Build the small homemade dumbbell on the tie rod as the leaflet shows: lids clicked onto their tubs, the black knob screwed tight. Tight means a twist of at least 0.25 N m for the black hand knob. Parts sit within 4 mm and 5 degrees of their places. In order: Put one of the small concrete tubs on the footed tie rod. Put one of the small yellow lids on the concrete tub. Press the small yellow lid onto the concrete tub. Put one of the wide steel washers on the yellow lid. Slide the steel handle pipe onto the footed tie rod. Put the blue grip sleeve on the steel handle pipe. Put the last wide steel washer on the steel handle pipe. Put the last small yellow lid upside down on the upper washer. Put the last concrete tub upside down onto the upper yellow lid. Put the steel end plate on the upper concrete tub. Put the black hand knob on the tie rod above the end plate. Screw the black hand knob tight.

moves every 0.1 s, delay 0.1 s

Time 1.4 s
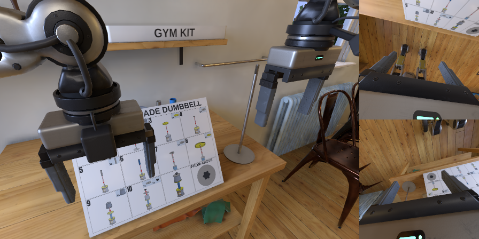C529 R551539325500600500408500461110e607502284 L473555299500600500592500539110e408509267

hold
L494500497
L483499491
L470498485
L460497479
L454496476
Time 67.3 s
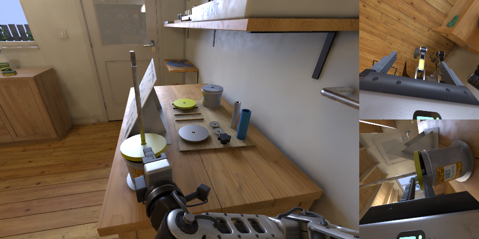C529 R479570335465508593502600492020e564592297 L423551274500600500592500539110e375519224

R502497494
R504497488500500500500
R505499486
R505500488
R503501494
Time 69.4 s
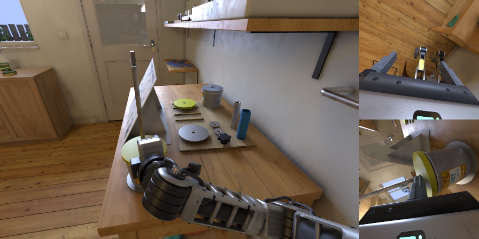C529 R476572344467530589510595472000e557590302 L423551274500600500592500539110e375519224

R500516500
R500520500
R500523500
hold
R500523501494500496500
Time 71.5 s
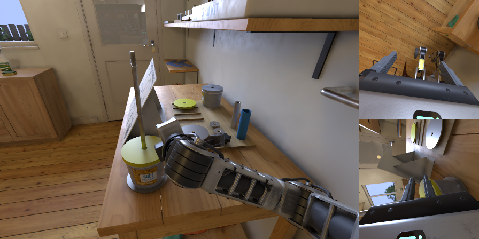C529 R494567354483537591541587472022e566581308 L423550274500600500592500539110e375519224

R528512541498501480500
R528512540498501480506
R529513539497500481500
R529513539496500481506
R530513538495500480500
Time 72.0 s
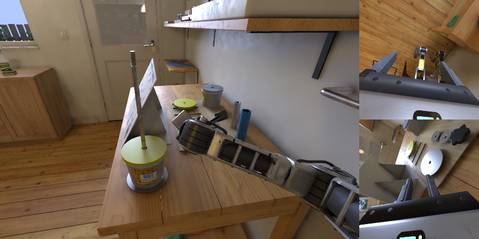C529 R509574376499544590570565469034e576572311 L423550274500600500592500539110e375519224

R530514537495499480506
R530514537494499481500
R528515537493499482505
R527516536492498482500
R527516535492498483505
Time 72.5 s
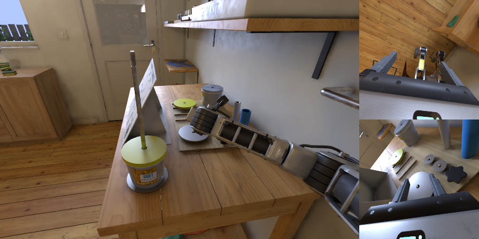C529 R525581397516551585588532464051e577565314 L423550274500600500592500539110e375519224

R524514533492498485500
R520513529492498487500
R514510521494499491500
R508506513497499494500
R503503506498499497500
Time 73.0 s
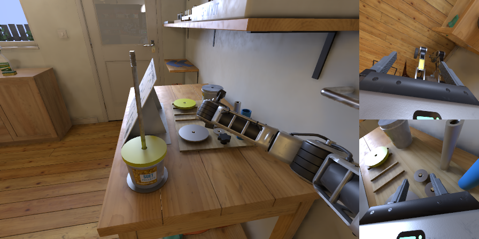C529 R538588413528557577593503464056e572561318 L423550274500600500592500539110e375519224

hold
hold
hold
hold
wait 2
R501505505
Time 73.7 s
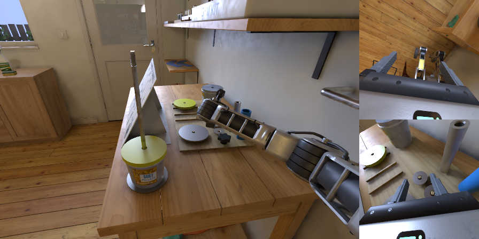C529 R538589415529558577594500465056e570561318 L423550274500600500592500539110e375519224

R503511510
R505515513
R505515513501500500500
R503513510
R502510507
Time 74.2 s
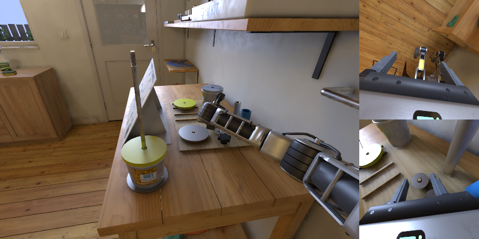C529 R540595420529557577594500465056e567562319 L423550274500600500592500539110e375519224

R501505503
R501501501
hold
R500500500500500500460
R500500500500500500460
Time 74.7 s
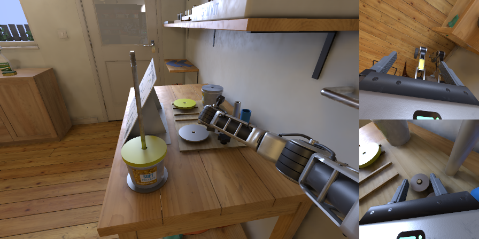C529 R541597421529557577594500465056e565562319 L423550274500600500592500539110e375519224

R500500500500500500460
R500500500500500500490
R500500500500500500490
R500500500500500500490
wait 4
R500488500
R499476499
R495468493502499500500
R489467485504498500500
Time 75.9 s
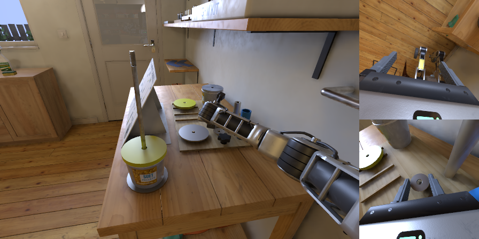C529 R541592421529557577594500465047e566561320 L423550274500600500592500539110e375519224

R482466475506496501500
R476466467508494501500
R473466463510494502500
R472466462510494502500
R471466461509493502500
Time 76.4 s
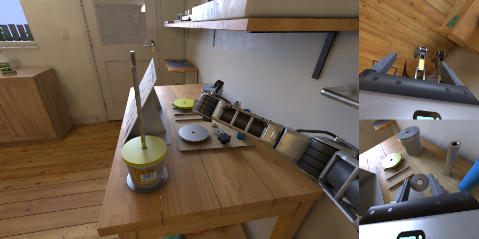C529 R530574407521547586596506473047e576559317 L423550274500600500592500539110e375519224

R471465461509493503500
R471465461510493504500
R471464461510493504500
R471464461509492504500
R472464461509492504500
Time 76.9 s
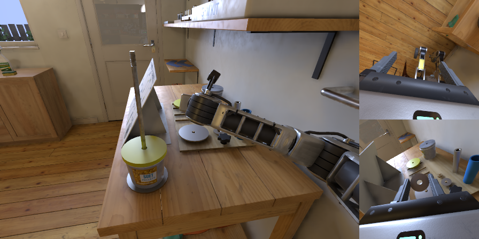C529 R515555386507532595598515488047e578559316 L423550274500600500592500539110e375519224

R474464460509492505500e491493506
R475464459508491506500
R477463460507490506500
R478462462507489506500
R478461465506488506500
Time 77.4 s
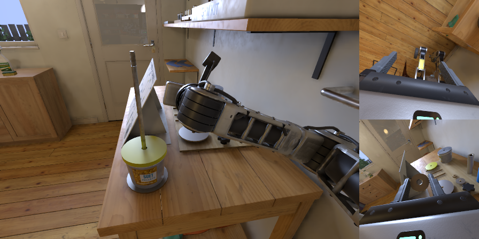C529 R501536364488517598597525507047e573555319 L423551274500600500592500539110e375519224

R479461467506488507500
R482462466505488507500
R484462465504488507500
R486465467502488505500
R488471472500488502500
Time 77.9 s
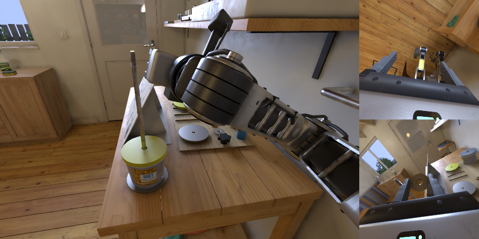C529 R491515345466504594589534531047e564549324 L423551274500600500592500539110e375519224

R490480483497489496500
R491488494494490490500
R492495500493491487500
R493499502493491485500
R491501506493491484500
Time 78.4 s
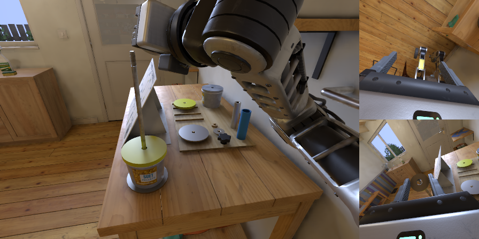C529 R485506338449516585584528545047e559540326 L423551274500600500592500539110e375519224

R488500510493491484500
R486500513493490485500
R484501514494490485500
R484501515494490485500
R485500514495490485500
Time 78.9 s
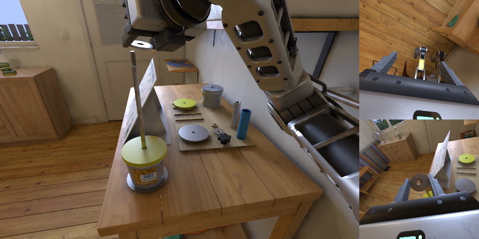C529 R479506343444542571581510558047e556533326 L423551274500600500592500539110e375519224

R488500511496492489500
R492500507497494493500
hold
R499500501500499499500
hold
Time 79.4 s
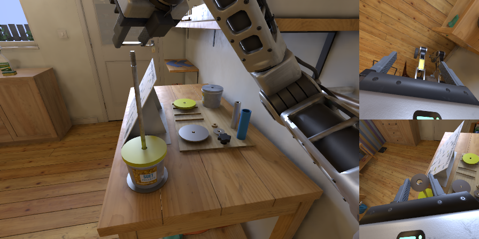C529 R473506348444557560574501568047e551528326 L423551274500600500592500539110e375519224

hold
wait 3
R500505501500500499500
R500511501500500498500
R500512501e507503500
R500512501e510499499
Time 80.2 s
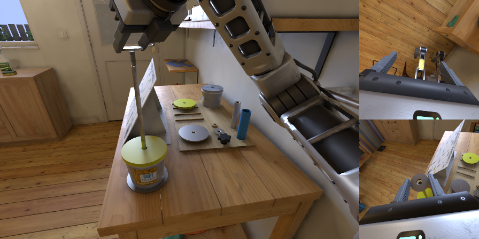C529 R473509348445558560574499568047e551529326 L423551274500600500592500539110e375519224

R501517500
R500524500
R500535500
R500546500
R500552501
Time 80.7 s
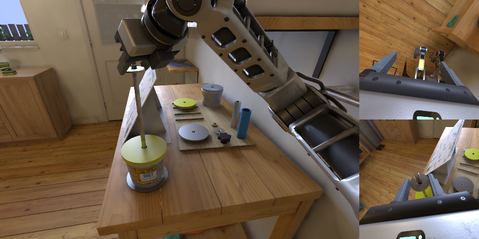C529 R473522349445558560574499568047e557534326 L423550274500600500592500539110e376518224

R500552501
R500553500
R500553500
R500553501
R500552501
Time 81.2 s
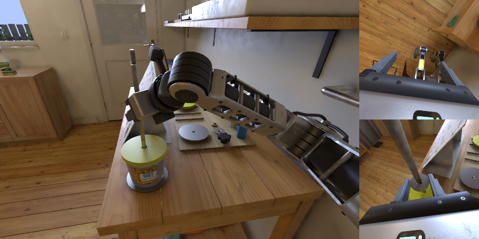C529 R473551348445558560574499568047e566551323 L423550274500600500592500539110e375518224

R500546501
R500538501
R500526500
R500517500500501500513
R500508500
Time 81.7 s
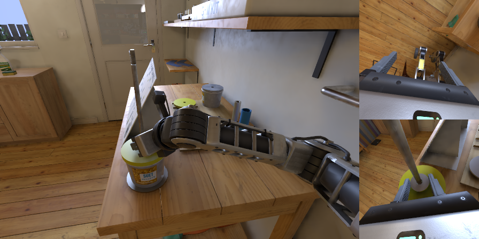C529 R473571348445558560574499568048e572561318 L423550274500600500592500539110e376518224

hold
R500502500499500499500
hold
hold
R500502500
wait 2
R507498492e505500497
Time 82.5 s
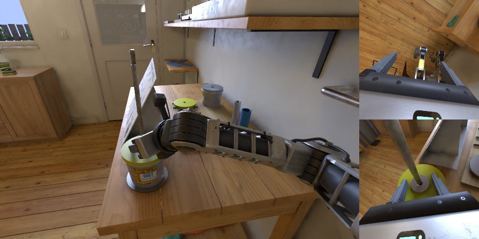C529 R473572349445558561574500567060e572562318 L423550274500600500592500539110e375518224

R515494484500500499496e512499495
R523488479
R526487479500502500500
R525490492500506501500
R523495509500511501500
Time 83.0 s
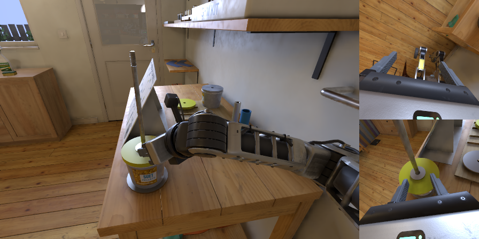C529 R482568341446558562575499566056e579561315 L423551274500600500592500539110e375519224

R522499525500516501500
R523502535501519502500
R523503538502520502500
R524503539502520502500
R525503538502521502500
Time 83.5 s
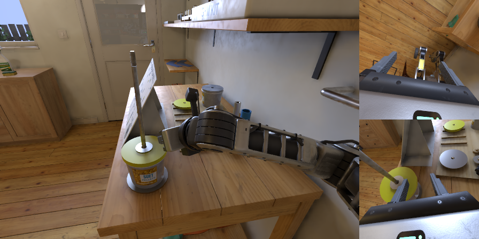C529 R494568354465555575591501542056e582560314 L423551274500600500592500539110e375519224

R526504537502521501500
R526505535502521501500
R527505533502521501500
R528505532502520500500
R529506530503520499500
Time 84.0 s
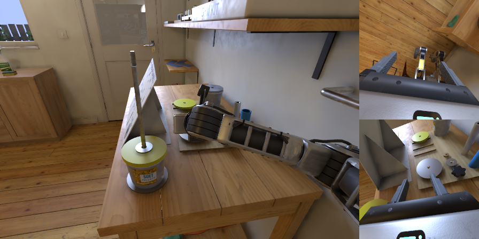C529 R509570373495552585600503504056e580562314 L423551274500600500592500539110e375519224

R530507529503521499500
R530508527503521499500
R531508526503520498500
R531507525502520498500
R531507525502521498500
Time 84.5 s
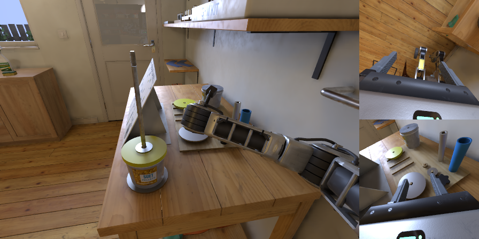C529 R525574389529548583594502467056e575563316 L423551274500600500592500539110e375519224

R530507525502521498500
R530506524501521498500
R530505523501520499500
R528505521502519499500
R524505519501517499500
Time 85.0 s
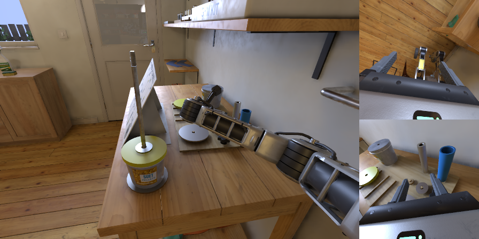C529 R542578402560544567574500433056e564562320 L423551274500600500592500539110e375519224

R517503514501512499500
R510501509500507499500
R505500504500503500500
R501500501500501500500
hold
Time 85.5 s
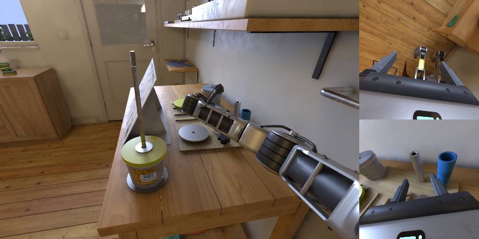C529 R550579408573542554559500419056e555559322 L423551274500600500592500539110e375519224

hold
hold
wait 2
R508502507
R517504513
R523505518
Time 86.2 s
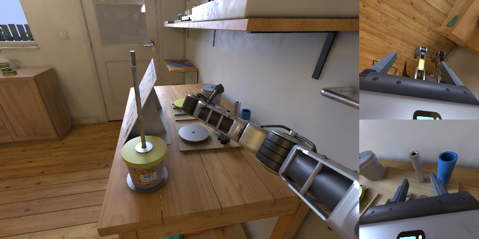C529 R551579410573542553559500419056e555559323 L423551274500600500592500539110e375519224

R525505519
R521503516
R514501511
R507500506
R502500502
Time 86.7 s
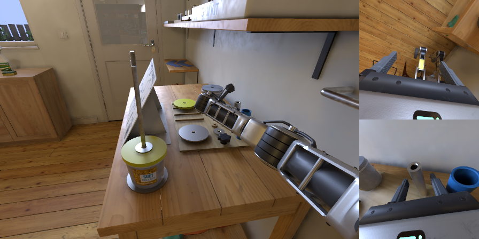C529 R563582418573542553559500419056e553556323 L423551274500600500592500539110e375519224

hold
R500500500501500500460
R500500500500500500460
R500500500500499500460
R499500500500500500474
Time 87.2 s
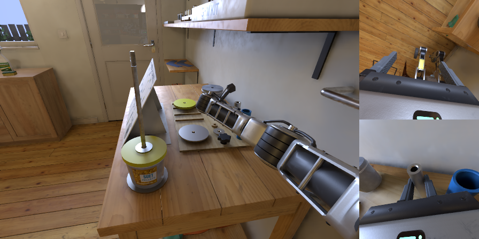C529 R563582418573542554559500419026e553556323 L423551274500600500592500539110e375519224

R500500500500500500500
hold
hold
hold
hold
R500488500
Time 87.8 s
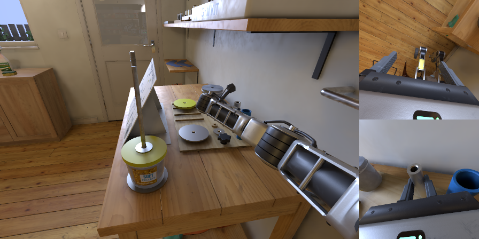C529 R563582418573542554560500420026e554556323 L423551274500600500592500539110e375519224

R500475499
R498462499500499500500
R494458497500498499500
R483466492500493498500
R472480486499489497500
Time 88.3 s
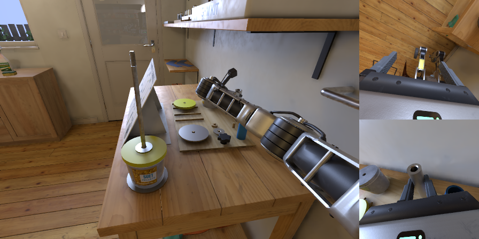C529 R561566417571542556562499421026e557551324 L423551274500600500592500539110e375519224

R462491481499485496500
R455496478499482495500
R452498476499480495500
R451498476499480495500
R451498476499481495500
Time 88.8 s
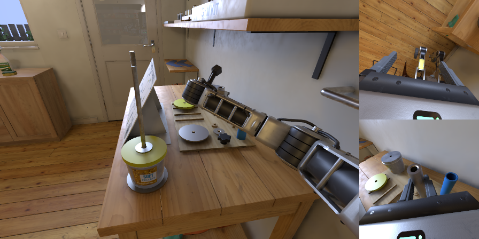C529 R539562406553538575583492445026e565555322 L423551274500600500592500539110e375519224

R451496476499481495500
R452490475501481495500
R454482475502482496500
R460469476503484497500
R467458478504486498500
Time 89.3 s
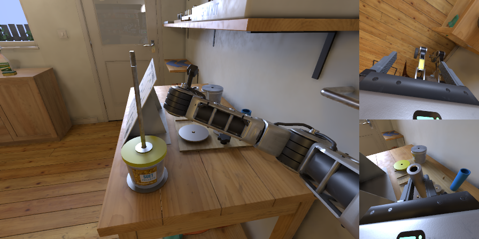C529 R513555393528534590596485476026e564557321 L423551274500600500592500539110e375519224

R476447481505489500500
R484441484506492501500
R490438486506494502500
R492436487506496503500
R493435487506496503500
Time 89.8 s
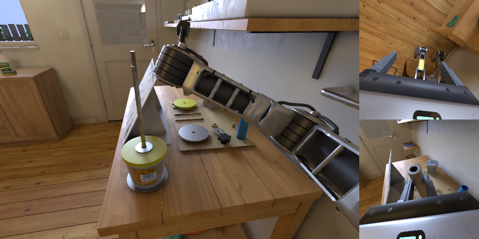C529 R503526384512525596599487491026e561547325 L423551274500600500592500539110e375519224

R493436487506496503500
R494438487505495503500
R492442486504493503500
R487455483502490503500
R483471481499487502500
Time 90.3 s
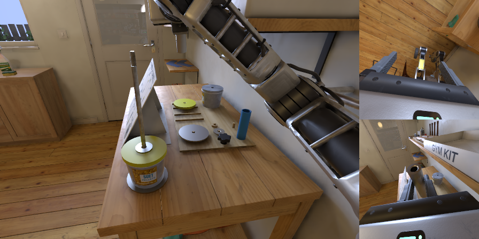C529 R499493376501517599600493500026e555531326 L423551274500600500592500539110e375519224

R481487481496485501500
R480496481494484501500
R480500481494484500500
R480500480494485500500
R480500480494485499500
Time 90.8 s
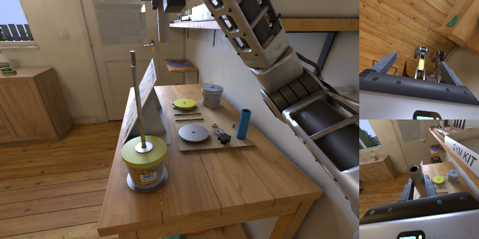C529 R489488366473526593596496528026e552527326 L423551274500600500592500539110e375519224

R480499480494484499500
R481500480494484499500
R481500480494484498500
R481500480494485498500e497493499
R483499480495486498500e502491499
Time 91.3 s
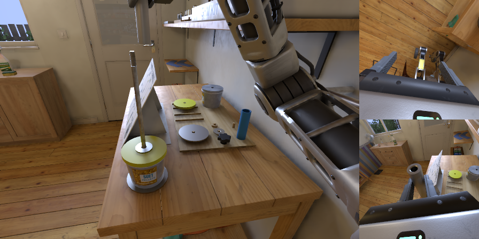C529 R478488355449537578583499556026e548526326 L423551274500600500592500539110e375519224

R487499484496489498500e500493499
R491500490497492498500
R495500495
R499499498500498500500
hold
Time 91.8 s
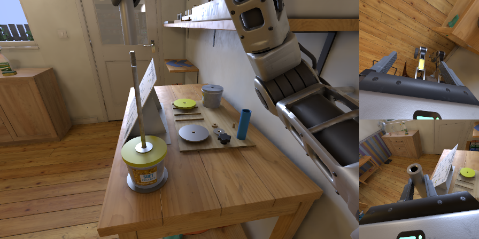C529 R473488349439543567574500567026e547523325 L423551274500600500592500539110e375519224

hold
hold
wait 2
R500507500
R499516501500501500500
R499523501
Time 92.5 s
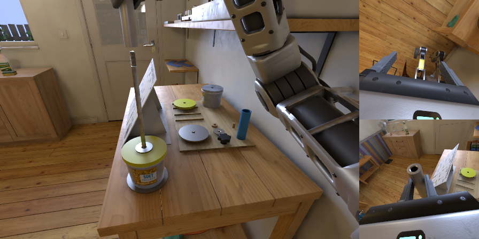C529 R473490349439542567574500568026e547524326 L423551274500600500592500539110e375519224

R500528500
R500538500
R500547501
R500552500
R500553500
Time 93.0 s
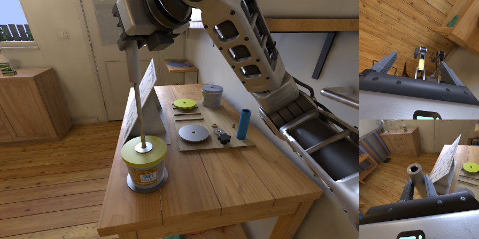C529 R472510349439542567574500567026e553537326 L423551274500600500592500539110e375519224

R500554500e518538493
R500553500e515538490
R500553500e517534488
R500552500e518530487
R500546500
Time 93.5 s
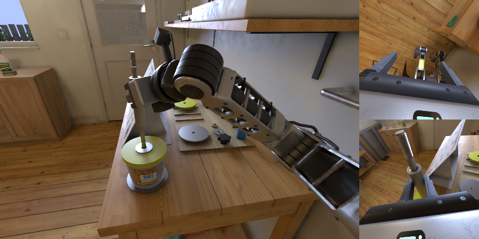C529 R472539349439542567574500567026e563557322 L423551274500600500592500539110e375519224

R500538500
R500527500
R500517500500500500526
R500507500
R500502500
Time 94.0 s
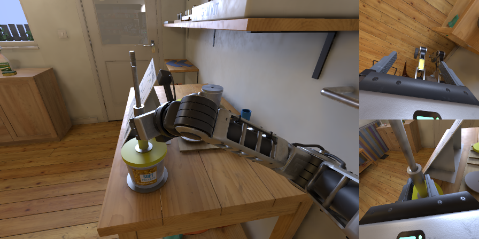C529 R472555349439542567574500567047e569566317 L423550274500600500592500539110e375519224

hold
hold
hold
R508500492
R516500484500500500504
R523500478
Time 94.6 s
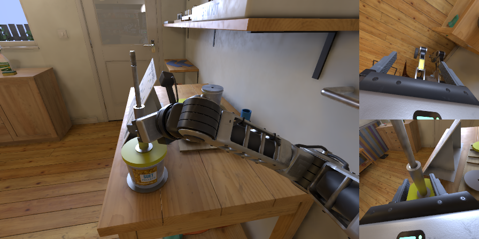C529 R475555347439542567574500567052e570566316 L423551274500600500592500539110e376519224

R526501477500501500500
R525504487500505500500
R522507501500510500500
R521510515500515500500e504507495
R523513524500518501500e501509494
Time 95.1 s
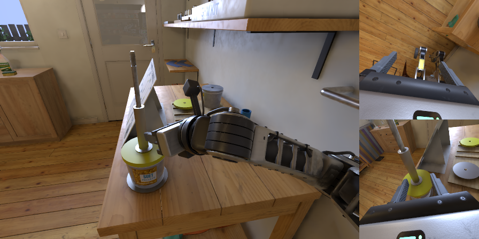C529 R487557341446542573581500559056e581566312 L423550274500600500592500539110e375519224

R526513527501521501500
R530513527501522500500
R532512524500521500500
R535511523500521500500
R535510523500521500500
